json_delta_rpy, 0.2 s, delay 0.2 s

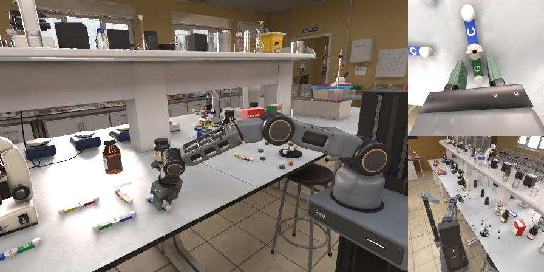R 634 -364 927, 14 -40 -91, -95 -32 0, 40. Base. Camera 866 373 1369, -48 -84 -26, -86 50 -5

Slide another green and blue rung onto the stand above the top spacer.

{"arm": {"grip": 0.00}}
